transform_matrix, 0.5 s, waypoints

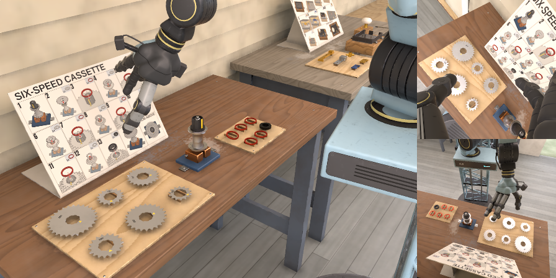R 613 303 274, 52 18 -83, 60 -77 21, 117, tips 0 -71 176, 30 123 158, 0 69 178, -30 123 158. Camera 19 995 693, 42 -76 -50, -87 -49 0
matrix: 0.606 0.601 0.522 0.613 0.611 -0.771 0.178 0.303 0.509 0.211 -0.834 0.274; gripper: 0.117; thumb: 0.000 -0.071 0.176; index: 0.030 0.123 0.158; middle: 0.000 0.069 0.178; ring: -0.030 0.123 0.158

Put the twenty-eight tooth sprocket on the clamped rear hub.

matrix: 0.510 0.793 0.333 0.569 0.769 -0.593 0.237 0.357 0.386 0.135 -0.913 0.252; index: 0.030 0.125 0.157; ring: -0.030 0.125 0.157
